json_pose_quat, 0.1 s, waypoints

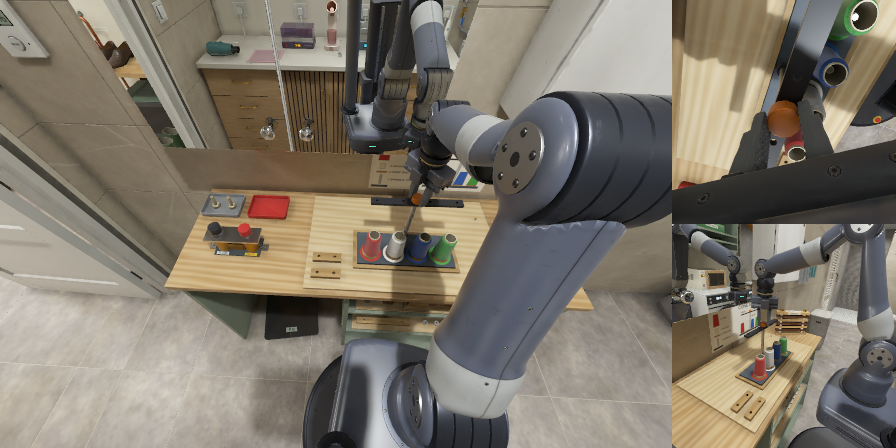R 511 60 222, 0 0 -100, -69 -72 0, 29. Base. Camera 13 170 718, 58 14 -80, 23 -97 0
{"arm": {"position": [0.511, 0.060, 0.222], "rotation": [0.000, 0.927, -0.374, -0.002], "gripper": 0.029}, "base": [0.000, 0.000, 0.000]}

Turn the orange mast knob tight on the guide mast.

{"arm": {"position": [0.511, 0.061, 0.223], "rotation": [0.000, 0.822, -0.570, -0.003], "gripper": 0.019}}
